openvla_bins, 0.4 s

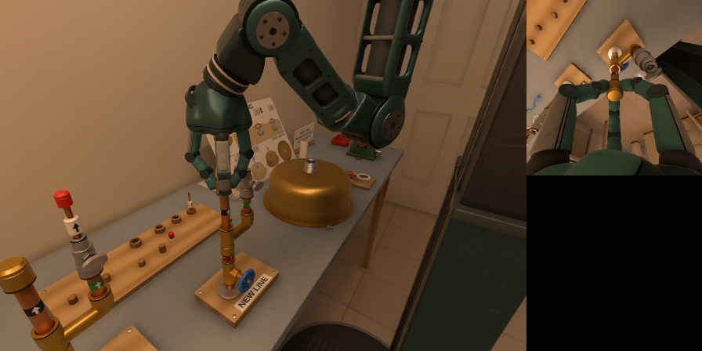R -66 13 432, -2 90 44, 95 15 -27, 18, tips 0 -16 151, 16 9 151, -15 9 151. Base. Camera 467, 1 -90 -44

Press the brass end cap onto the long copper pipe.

128 126 127 128 128 128 33 128 99 147 162 147 158 96 147 157 128 128 128
